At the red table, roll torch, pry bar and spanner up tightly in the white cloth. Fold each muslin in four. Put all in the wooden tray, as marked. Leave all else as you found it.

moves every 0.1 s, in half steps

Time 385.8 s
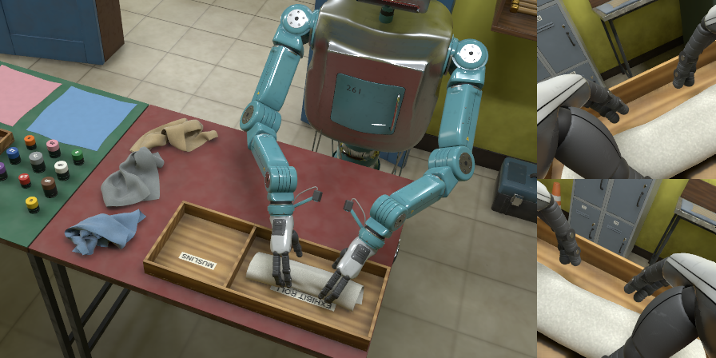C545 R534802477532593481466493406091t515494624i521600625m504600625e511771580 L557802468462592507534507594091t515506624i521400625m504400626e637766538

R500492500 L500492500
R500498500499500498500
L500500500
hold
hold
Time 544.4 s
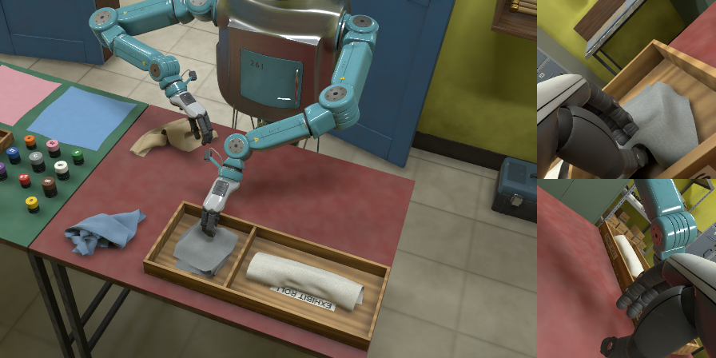C545 R470788579522594474558466426036t515522625i521572626m504572625e393752659 L482804509493598481533521592017t515469624i521437625m504437625e561738558

L501478504t500506500i500494500m500495500e503478497
L502476506t500502500i500498500m500498500
L503476507502500499500t500504500i500496500m500496500
L505474506504500499500t500502500m500498500
L507474505504502499500t500503500i500497500m500497500
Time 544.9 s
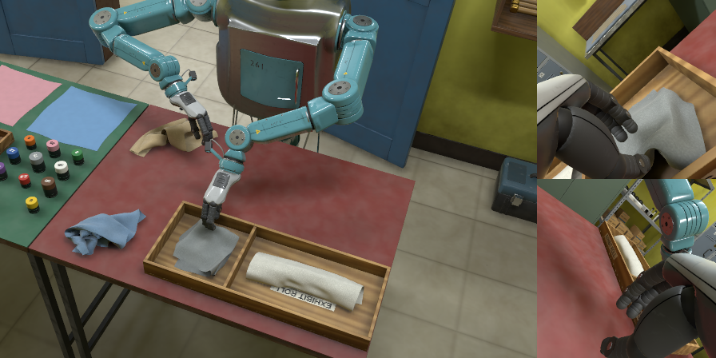C545 R470788579522594474558466426036t515522625i521572626m504572625e393752659 L483798510494598483533518593028t515474624i521432625m504431625e563733557

L511472504502506499500
L518470506500514500500t500502500
L525468506500520500500t500502500i500499500m500499500
L527466504500524500500m500499500
L528466506502526499500i500499500m500499500e552468497
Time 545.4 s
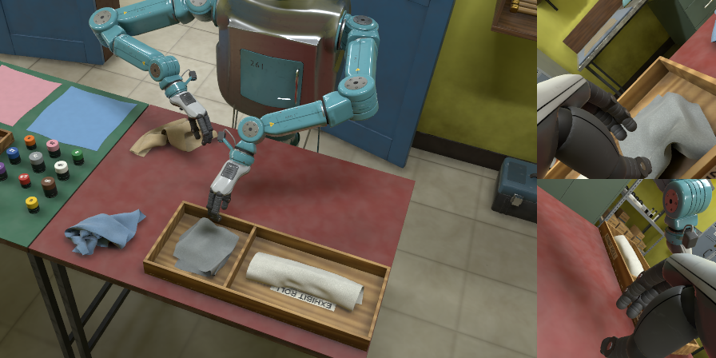C545 R470788579522594474558466426036t515522625i521572626m504572625e393752659 L488790512492598484545518587033t515477624i521429625m504429625e572728555

L529466505502526499500i500499500m500499500
L531466503500524500500t500501500i500499500m500499500
L529466505501524502500i500499500
L527468504501524502500t500501500i500499500m500499500
L524472504500520500500
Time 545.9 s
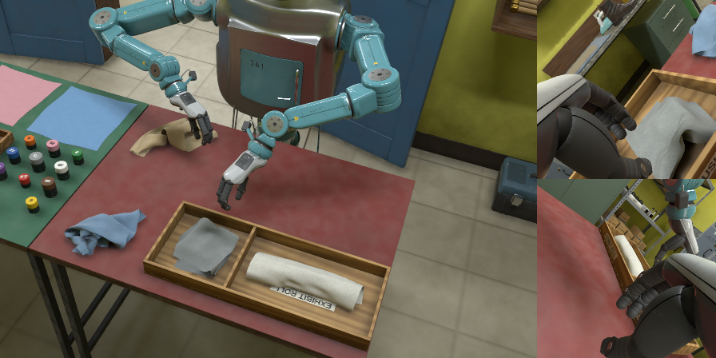C545 R470788579522594474558466426036t515522625i521572626m504572625e393752659 L495781513488598487564518575035t515478624i521428625m504428625e586721555

L518478503500514500500
L510488502500508500500
hold
hold
hold
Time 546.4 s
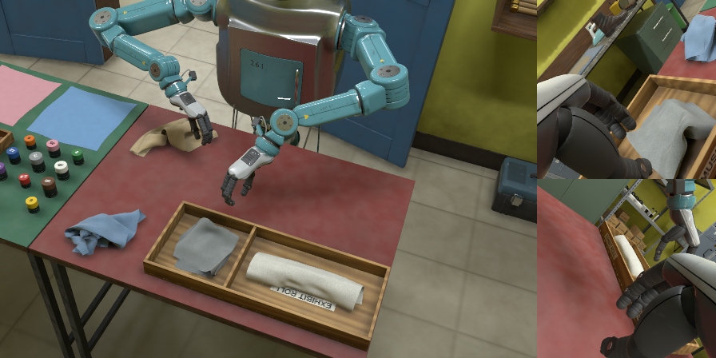C545 R470788579522594474558466426036t515522625i521572626m504572625e393752659 L498778514487598487569518570036t515478624i521428625m504427625e589719556

R491498479498504501500
R479496458497510500500
R469494440496518498500
R468494431496522498500
R464492424496524498500
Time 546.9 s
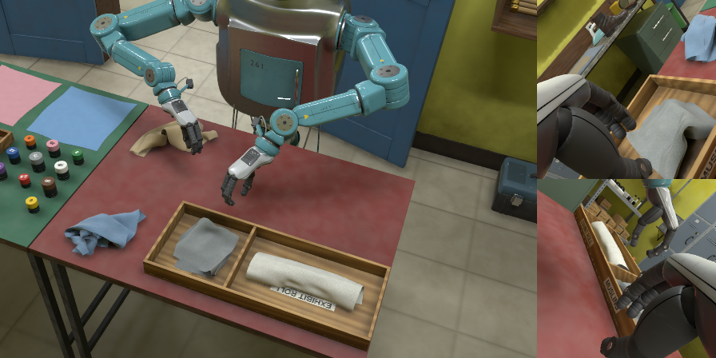C545 R464787565519593469547463420036t515522625i521572626m504572625e394754654 L497778514488598487569518570036t515478624i521428625m504427625e589719556

R460492419494524499500
R459492417494524499500
R460492419493524498500
R462494421493524498500
R463496422494524499500
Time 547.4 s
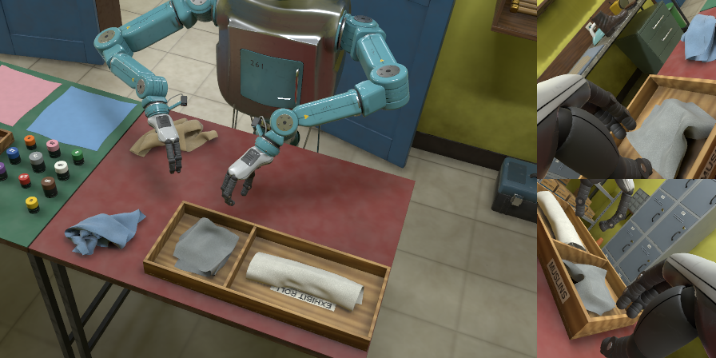C545 R453785543513591461529459413036t515522625i521572626m504572625e398760644 L497778514488598487569518570036t515478624i521428625m504427625e589719556

R468504425494522499500
R475510430493518501500e524518460
R478516435493516501500
R480518437493516501500
R481518435492514499500
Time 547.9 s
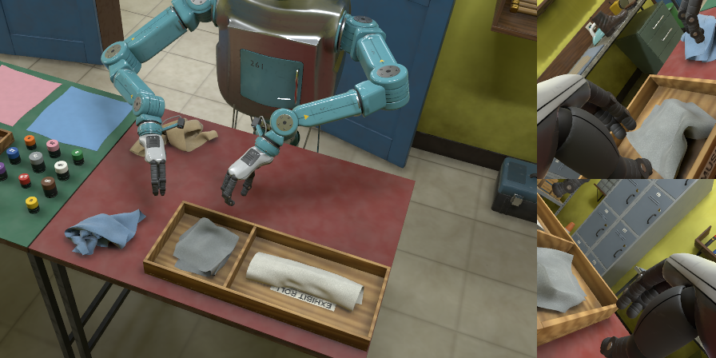C545 R446788525507589455514454412036t515522625i521572626m504572625e405765633 L497778514488598487569518570036t515478624i521428625m504427625e589719556

R483520437492514499500
R481520438493516501500
R481520438493516501500
R482520440493516501500
R485518443493514501500
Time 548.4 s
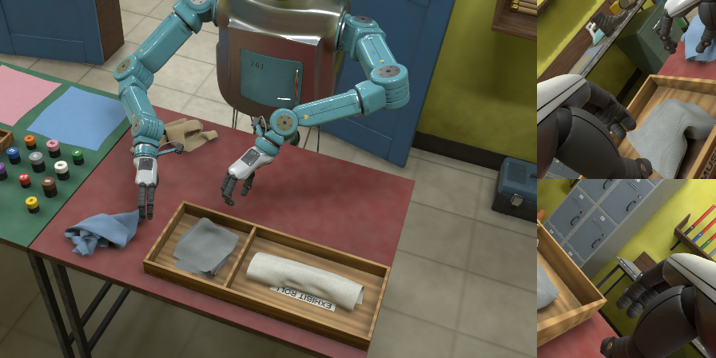C545 R441794509501586449502449414036t515522625i521572626m504572625e416770624 L497778514488598487569518570036t515478624i521428625m504427625e589719556

R487514452494512499500
R489512460494508499500
R494506477
R498502491498502501500
hold
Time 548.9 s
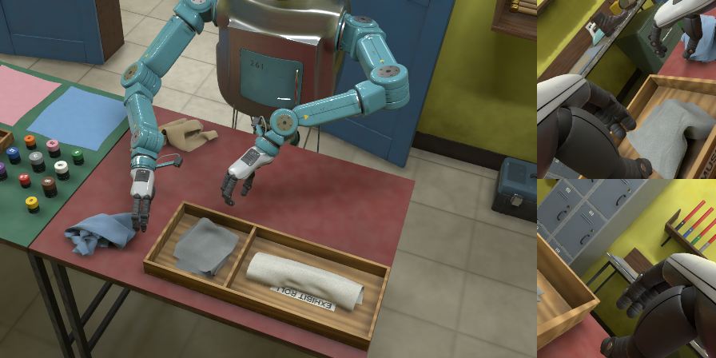C545 R439795501498585447498447415036t515522625i521572626m504572625e422771618 L497778514488598487569518570036t515478624i521428625m504427625e589719556

hold
R503498507502500499500 L498508494505498496500
R505492516503500500500 L497518490511494491500t501499500
R505488522506498501500 L493526488516488487500i500501500m500501500e456498497
R506486523507498499500 L490528485520484486500i500502500m500502500e448496499
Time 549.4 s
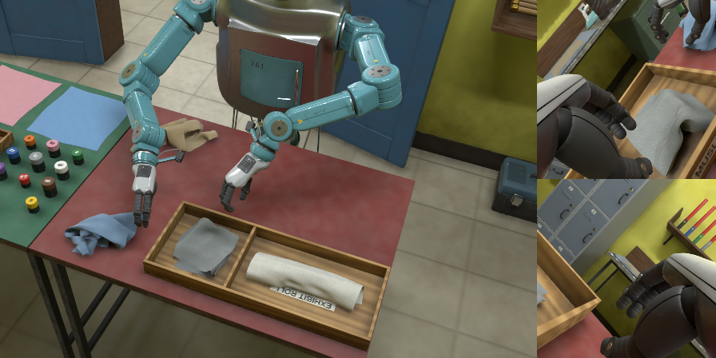C545 R440794505498586449498449414036t515522625i521572626m504572625e420771619 L497782512495600495565507575035t515478624i521428625m504428625e584719556

R509484527507498499500 L491530482521484485500t500497500m500501500e439506498
R508484529507498499500 L491532482522484482500t500499500i500502500m500502500
R508484529507498499500e479488512 L491534482522484482500t500497500i500502500
R510484528507498499500e479486509 L491534482522484482500t500499500m500502500
R510484528507498499500 L491534482520484484500t500497500i500502500
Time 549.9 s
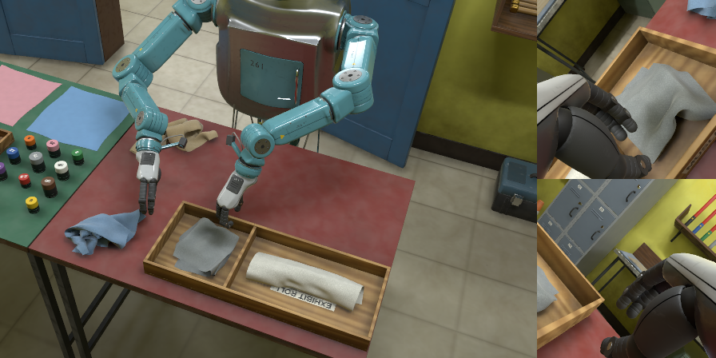C545 R443790513499589454500454411036t515522625i521572626m504572625e415768623 L495791508509598517553481583029t515475624i521431625m504430625e567724556

R509484527507498499500 L490532485519484485500t500501500i500499500
R509486524507498499500 L493530488516488487500t500501500i500500501
R508488522507496499500 L495528491511492491500i500499500
R509490521506496501500 L498526494i500501500
R509490518506496501500 L499524496
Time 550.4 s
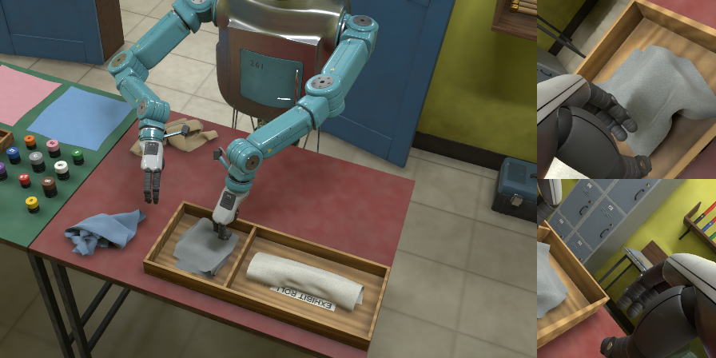C545 R445786519501591460502460409036t515522625i521572626m504572625e412766625 L494798506515595528544468584030t515476624i521431626m504431625e551733560

R508492517504494499500 L500522497
R507492515504494499500 L500522500
R507494515504496499500 L500522500
R510494515506496501500 L500520500
R507494515506496501500 L500520500
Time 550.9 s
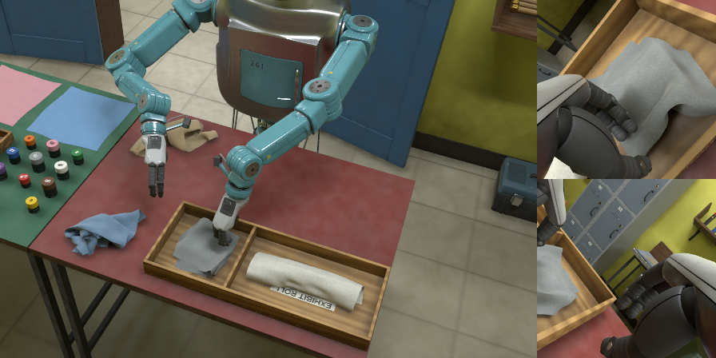C545 R447785523502593464506464407036t515522625i521572626m504572625e410765626 L494804506515595528544468584029t515476624i521432626m504431625e550736561

R508492514504494499500 L500520500
R507494512503496500500 L500516500
R505494509503498500500 L500512500
R502496506 L500508500
hold
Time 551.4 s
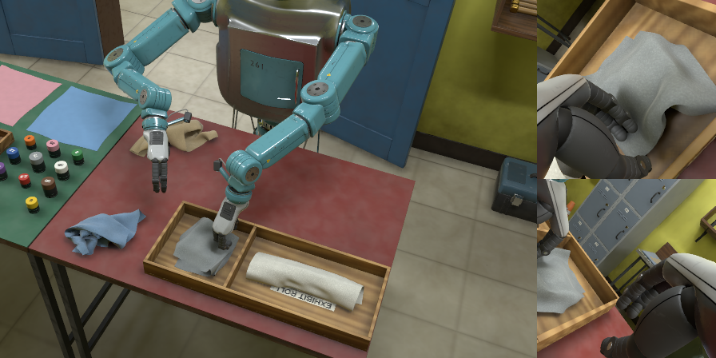C545 R449783526503594466508466406036t515522625i521572626m504572625e409763626 L494807506515595528544469584029t515476624i521432626m504431625e549739562

hold
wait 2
L500502500e500512503
L499504498e498514504
L502506499e497510503
L499506498e498506504
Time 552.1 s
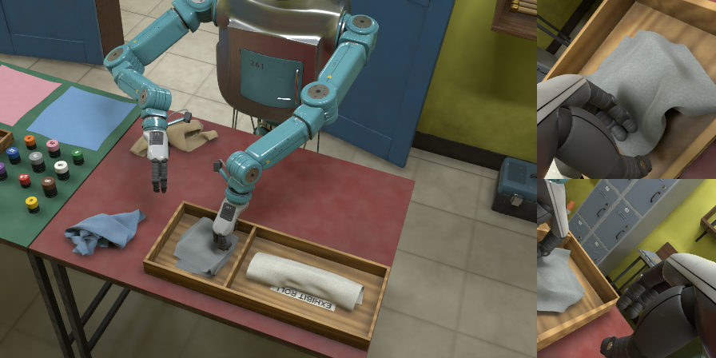C545 R448783526503594466508466406036t515522625i521572626m504572625e409763627 L494808506515595528544469584029t515476624i521432626m504431625e548741562

L500506500
L500506500
L499504498
Li500499500
hold
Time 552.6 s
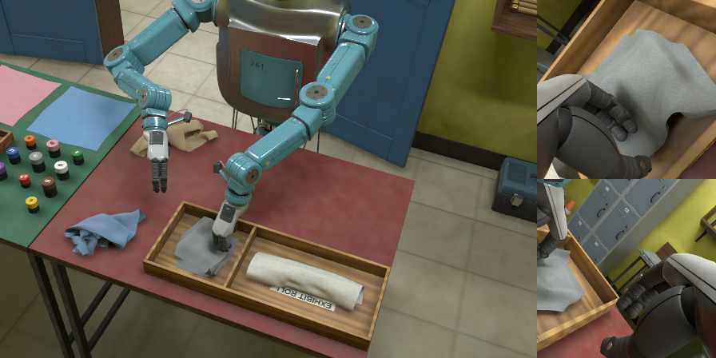C545 R449783526503594466508466406036t515522625i521572626m504572625e409763627 L493809505515595528544469584029t515476624i521432625m504431625e547742563

hold
Li500498500
L500502500
L499502498
L496502495500498503500i500497500
L495502491i500497501
L497502490498500501500
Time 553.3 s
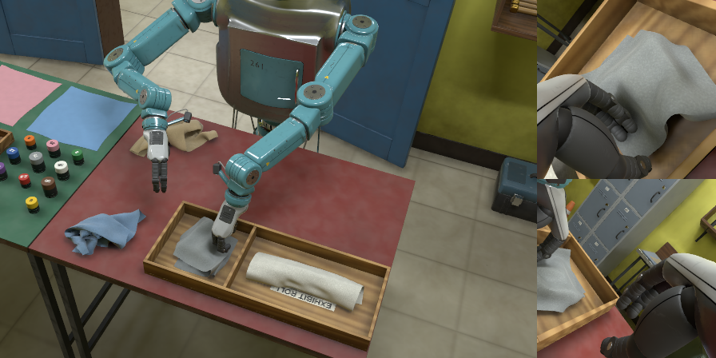C545 R449783526503594466508466406036t515522625i521572626m504572625e409763627 L493809504513595528544469585029t515476624i521432625m504431625e545742564

L497502493
Li500497501
Li500496501
hold
hold
L497500497497500500500
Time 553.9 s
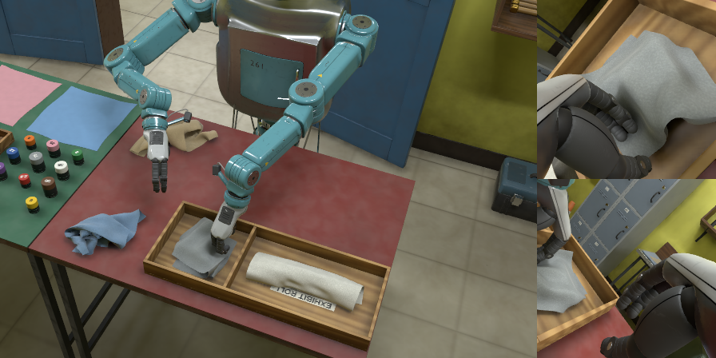C545 R449783526503594466508466406036t515522625i521572626m504572625e409763627 L492809503513595527544470585029t515476624i521432625m504431625e540743567

L496498495494502502500
L498496494491502505500i501496500
L499494493489502506500
L495492491488504507500i500499500
L494490492488504507500i500502500
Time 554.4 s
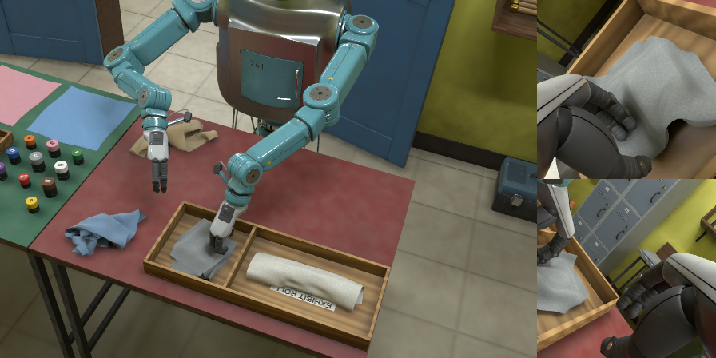C545 R449783526503594466508466406036t515522625i521572626m504572625e409763627 L491808501510598518547479586031t515476624i522428626m504431625e551741562

L497494493487504506500
L499498498485504507500
L501504504485502510500i500501500
L505508509485502510500
L506512511485504510500
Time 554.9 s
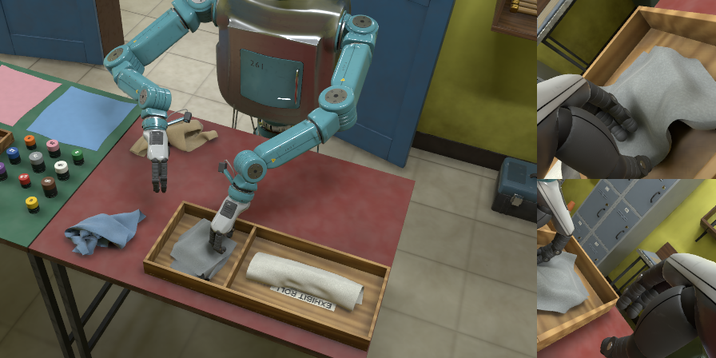C545 R449783526503594466508466406036t515522625i521572626m504572625e409763627 L491808501503600504550494586030t515476624i521431626m504431625e561740558

L506512511485504510500
L505510509486502508500
L503508507491502508500e520496496
Le509496498
hold
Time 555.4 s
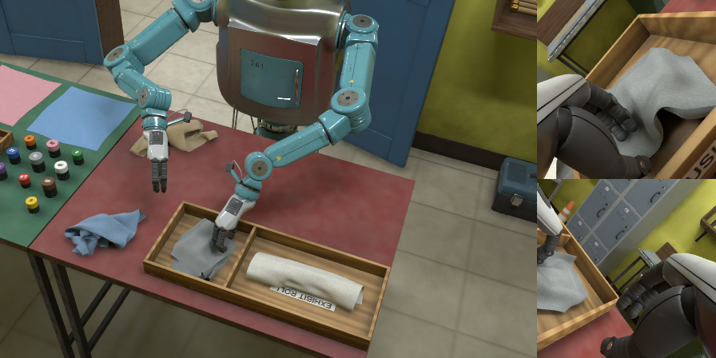C545 R448783526503594466508466406036t515522625i521572626m504572625e409763627 L492810503497600494552507585030t515476624i521431626m504431625e568740556

hold
hold
L500500500498500501500t500499500i500502500m500501500
L499500498t500496499i500504499
L499500498496500501500t501490498i499508498m500503499
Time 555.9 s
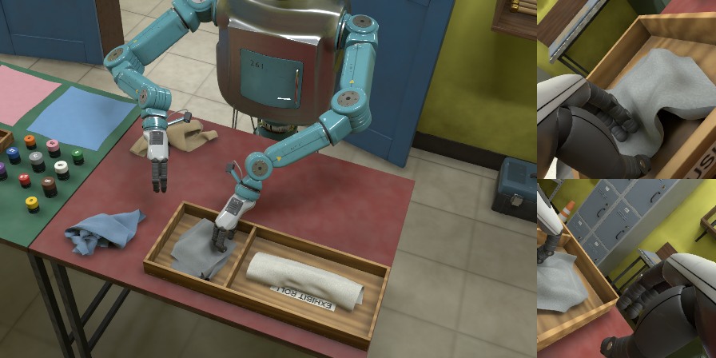C545 R449783526503594466508466406036t515522625i521572626m504572625e409763627 L491810502496600493552508585026t515474624i521433625m504432625e569740556

L499500498494500502500t501484496i499511497m500506498
L500500500494500505500t501485496i499510497
L499500498494500505500t500492498i500505499
L499500498495500504500t499509504i501494503m500499502
L499502498494500502500t499508504i501496503m500501502
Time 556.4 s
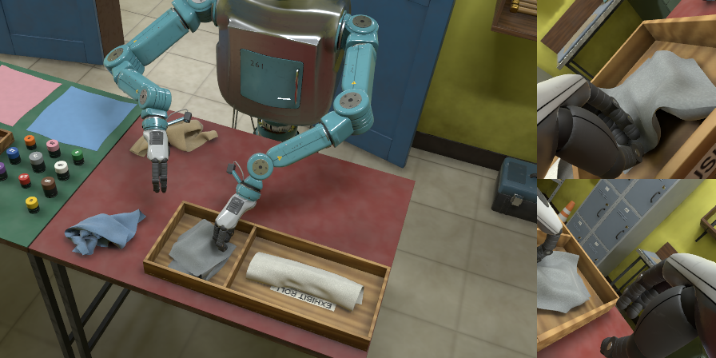C545 R448783526503594466508466406036t515522625i521572626m504572625e409763627 L491810502493599488552514584011t516464623i521440624m504436625e570741556

L499502498493500503500t499505503i500499502m500502501
L500500500492500506500t500498500i500504500m500505500
L500500500492500506500t500497500m500505500
L500502500491500505500t500493498i500504498m500502499
L500502500491500505500t501487496i499507497m500503498
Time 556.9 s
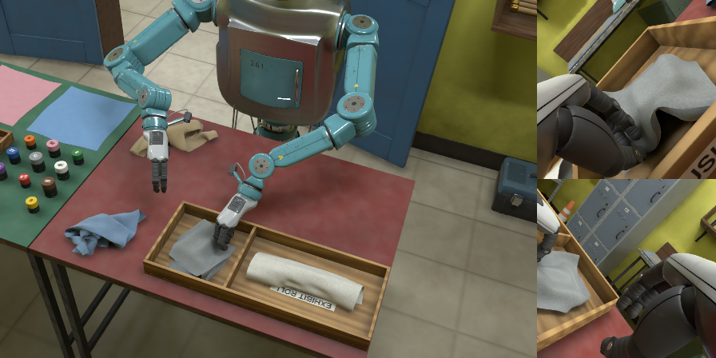C545 R448783526503594466508466406036t515522625i521572626m504572625e409763627 L491810501488597480551523583004t515462623i521444624m504442625e573743556

L500500500492500506500t502483494i499510496m500504498
L500500500494500505500
hold
L500500500497500500500
Li500508498m500501500
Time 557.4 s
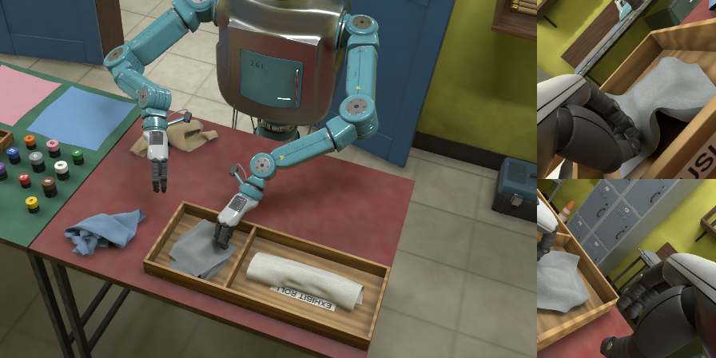C545 R448783526503594466508466406036t515522625i521572626m504572625e409763627 L491810501486596476551528582000t515455621i521446624m504445623e574745556

hold
Lt502491497
Li499508497m500501500
Lt502490496i499509496m500502499
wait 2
L500502500501500502500m500501500
hold
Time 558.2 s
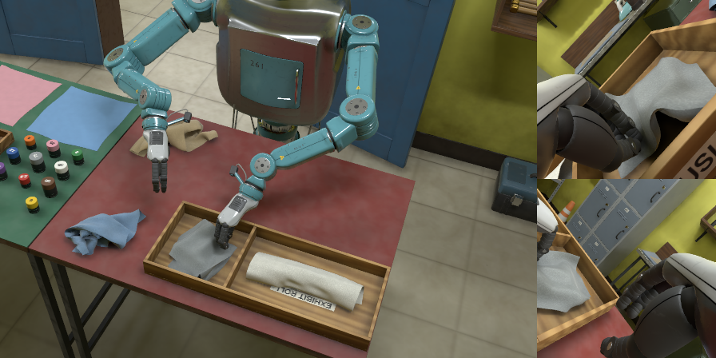C545 R448783526503594466508466406036t515522625i521572626m504572625e409763627 L491811501486596477550528582000t515455622i521447624m504447623e574745557

Lt502490496
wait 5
L500502500
L500502497500496500500
L498502494500492500500
L499502493500488500500
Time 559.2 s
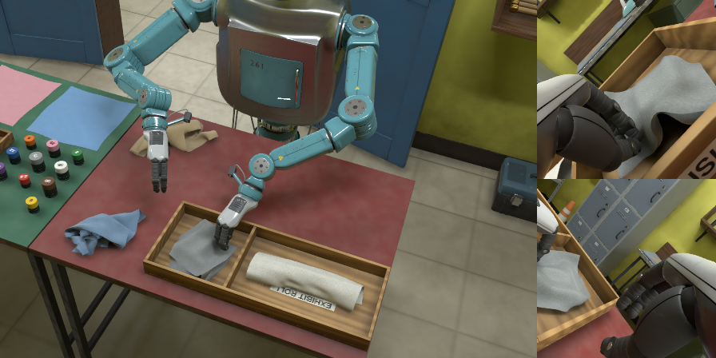C545 R449783526503594466508466406036t515522625i521572626m504572625e409763627 L491811500486596476547528584000t515455622i521447624m504447623e574746557

L498502491500484500500
L498500491500484500500
L498500491500484500500e480498501
L500500490500484500500
L498500491500484500500
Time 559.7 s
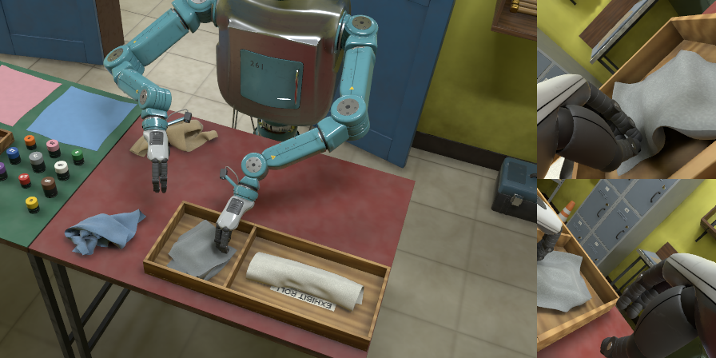C545 R449783526503594466508466406036t515522625i521572626m504572625e409763626 L490811498490596475534527590000t515455622i521447624m504447623e569747557

R500500500 L499500493500488500500t500506503i500499501m500498502
L500502497499494498500t500503503i500501501m500501502
Lt500501502i500502501m500502502
L500504500t500498501i500505500m500504500
Lt500497501i500506499m500505500
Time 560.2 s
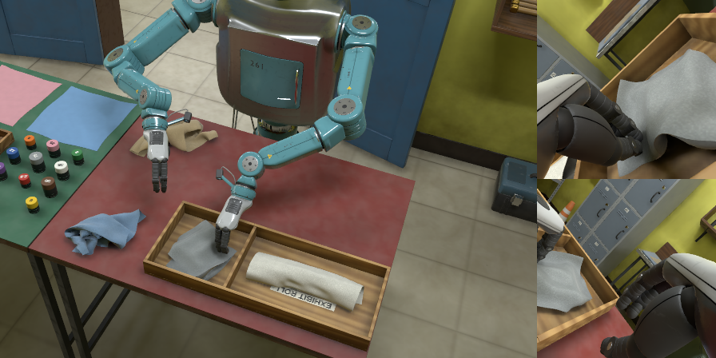C545 R449783526503594466508466406036t515522625i521572626m504572625e409763626 L490810497491596474531528591000t515456624i521446626m504448626e567747558

L500500500i500507498m500506499
Lt501496498m500503499
Lt502486495i499513496m501506497
Lt502479492i498517494m501508496
hold
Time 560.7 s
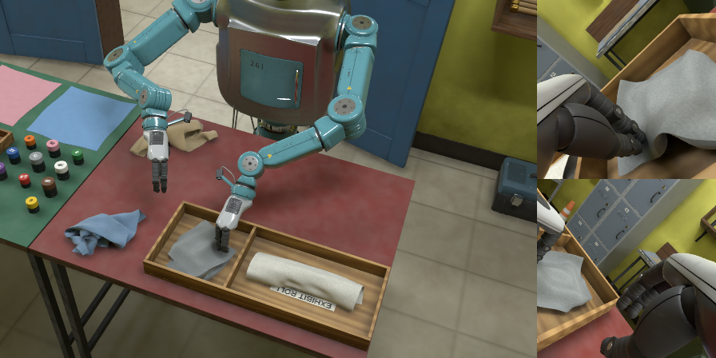C545 R449783526503594466508466406036t515522625i521572626m504572625e409763626 L490810497491596474531528591000t514454625i525452625m504451626e567747558

Lt502479492i495515493m501508496
Li494510495
Li495508496
Lt502485494i495507497m500506497
L502498499500498500500t501494497i496500499m500503498
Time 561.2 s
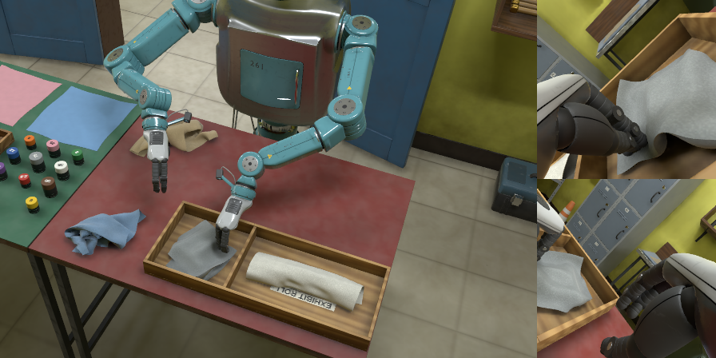C545 R449783526503594466508466406036t515522625i521572626m504572625e409763626 L490810497491596474531528591000t514451624i524453624m504451626e567747558

L503494497500500500500t501505500i497496501m499498499
L503488497500504500500t502511501i499493501m500495499
L504482499500510500500t502506501i500495501m500498499
L506478501500516500500t503509501i500491502m500496500
L508474501500518500500t503507501i500495500m500497500
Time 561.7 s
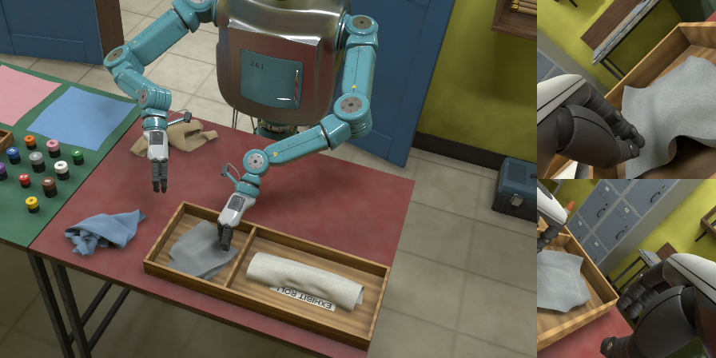C545 R449783526503594466508466406036t515522625i521572626m504572625e409763626 L492806497489596474538528588000t511457623i521452625m504445625e570745557

L510472500500518500500t503510501i501487502m500495500
L513470500501520502500t502505500i501495499m500498500
L516470500504520505500t501505500i501491500m500497500
L521470501508520507500i499494500m500496500
L525470503512522508500t501505501i499492501m500494500e543464496
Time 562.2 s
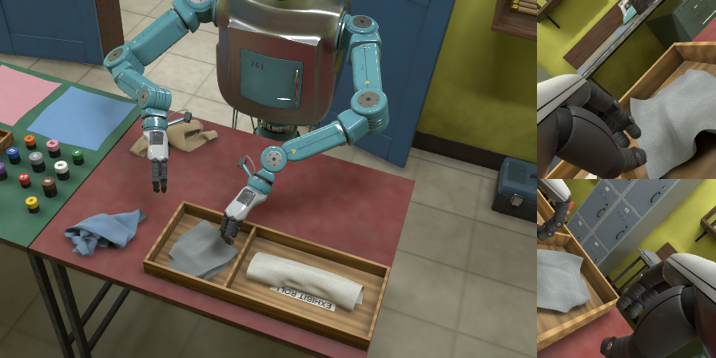C545 R449783526503594466508466406036t515522625i521572626m504572625e409763626 L496798498482596480552526581012t514467624i521440625m504440625e580739555

L527468501513524510500t501505500i499495500m500495500e543460499
L528468503512524511500i500496500m500496500e538460500
L528470503512522511500t500504500i500496500m500496500e532460502
L527470501513522510500t500502500i500497500m500498500e532472505
L524472498512518508500t500505500i500495500m500495500e525492503
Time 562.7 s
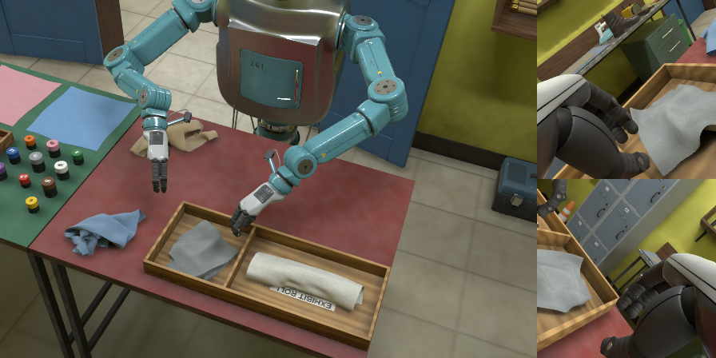C545 R449783526503594466508466406036t515522625i521572626m504572625e409763627 L502790499470595495566524572024t515472624i521433625m504434625e590729555

L521478501509516508500e525506503
L513484503505510506500
hold
hold
hold
hold
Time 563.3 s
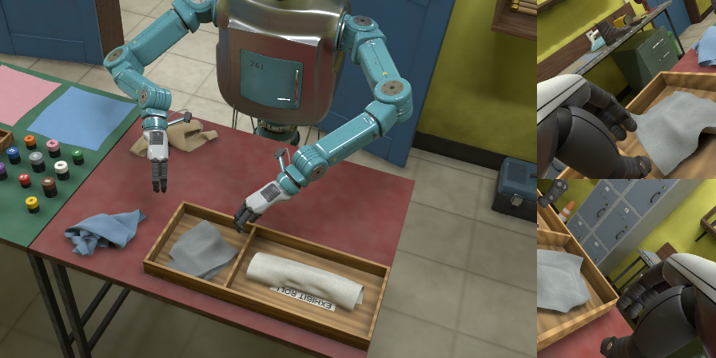C545 R449783526503594466508466406036t515522625i521572626m504572625e409764626 L504787499467594500569524568031t515476624i521430625m504430625e594730556

L491504505499500498500t500502500i500499500m500499500
L481508508496498495500t500503500i500498500m500498500
L468510511494496492500t500503500i500497500m500497500
L460512514491494492500
L455514518490492490500t500504500i500496500m500496500
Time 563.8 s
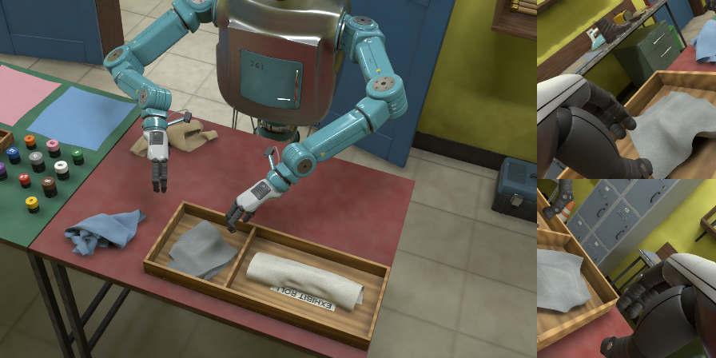C545 R449783526503594466508466406036t515522625i521572626m504572625e409764626 L498789501471596495568524569036t515479624i521427625m504427625e588726555

L454514519490492490500t500503500i500498500m500498500e458498498
L454514516489492493500t500505500i500496500m500496500e460510499
L454514516489494493500t500502500i500498500m500498500
L454514516490494490500t500505500i500495500m500495500
L457514517490494490500t500502500i500498500m500498500
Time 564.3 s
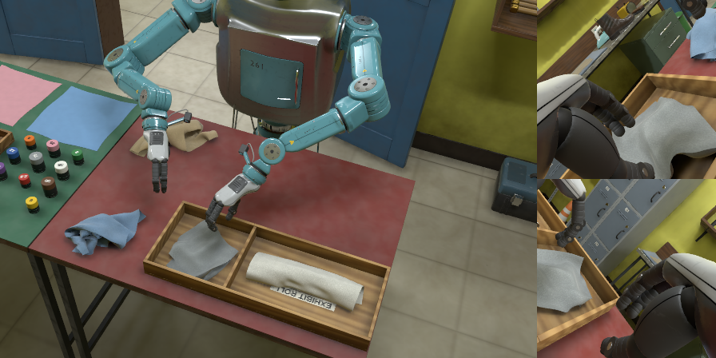C545 R449783526503594466508466406036t515522625i521572626m504572625e409763626 L487793505480597485566525571046t515483624i521423625m504422625e577729555

L470516511493494495500t500503500i500497500m500497500
L485520504
L496522501
L497522503499500498500
L497522500
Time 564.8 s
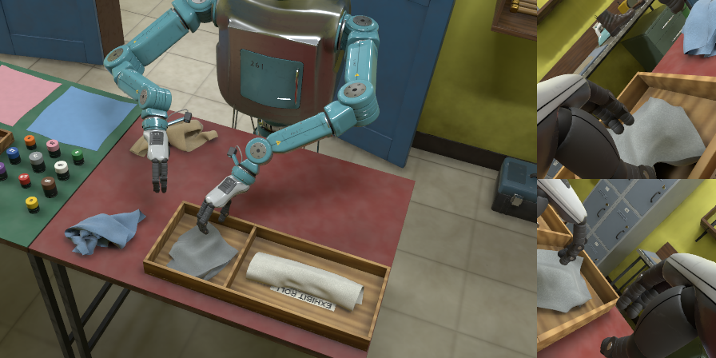C545 R449783526503594466508466406036t515522625i521572626m504572625e409763626 L483798507483597481565525572051t515486624i521420625m504420625e572733555

L497522500
L499522498
L497522500
L497522500
L497522500i500501500m500501500
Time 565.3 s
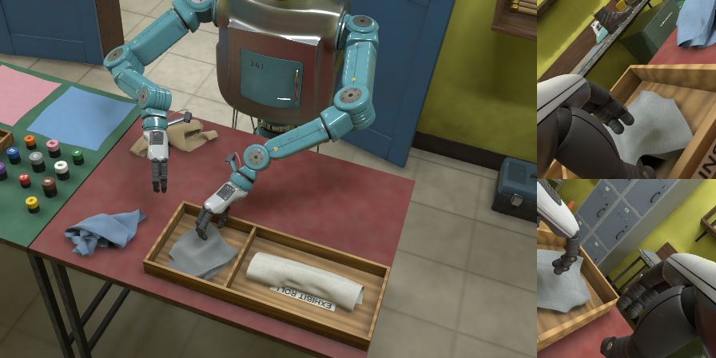C545 R449783526503594466508466406036t515522625i521572626m504572625e409763626 L482804507483597481564525572051t515486624i521420625m504420625e570738556

L496516498498502501500
L495510497497500503500t501499500
L494504492495500504500i500501500m500501500
L492500491497500505500t500498500i500502500m500502500
L492498491497500505500t500496500i500503500
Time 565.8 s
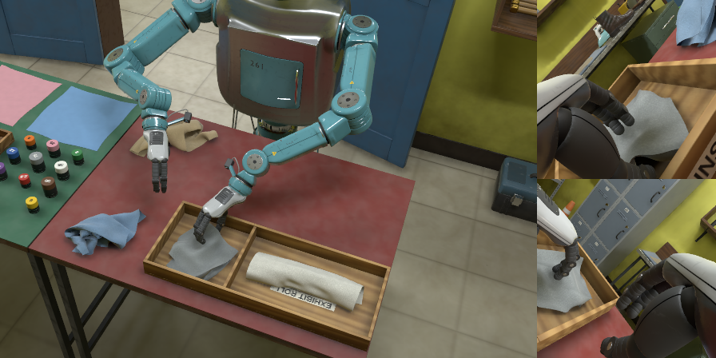C545 R449783526503594466508466406036t515522625i521572626m504572625e409763626 L480806505481596479564529571049t515485624i521421625m504421625e569741556

L492500491495500504500t500498500i500502500m500502500
L491500492495500504500t500497500i500502500
L491498492495500504500t500493499i500505499m500503499
L494498492t500499500i500502500m500501500
L496500495498500501500i500499500
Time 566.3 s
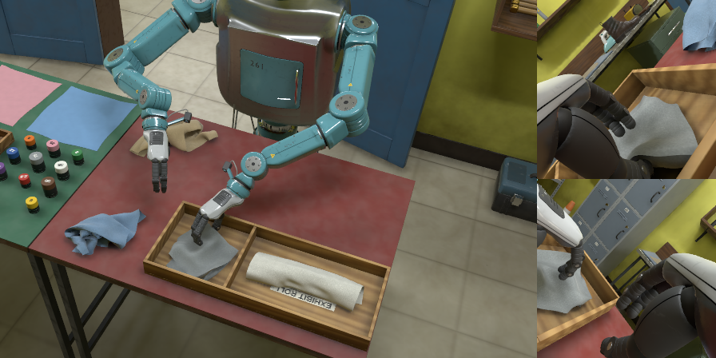C545 R449783526503594466508466406036t515522625i521572626m504572625e409763626 L478806503478594475563533570039t515479624i521426625m504424625e568743557

L496500498498500501500
hold
L500500500
Lt500501500
hold
Lt500498500i500502500m500501500
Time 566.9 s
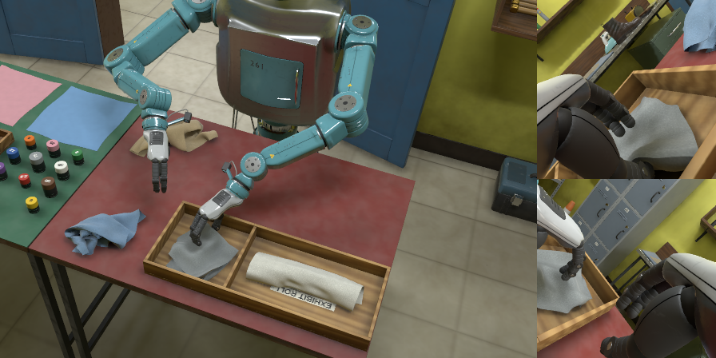C545 R449783526503594466508466406036t515522625i521572626m504572625e409763626 L478806502477594475563534570043t515482624i521424625m504424625e567744557

L500500500497500503500t501493499i500504499m500503499
L500502500495500504500t500499500i500501500m500501500
L500502500494500505500t500495500i500503500m500502500
L500502500492500506500t500500501i500501501e508514501
L500502500493500508500t500498500i500501500
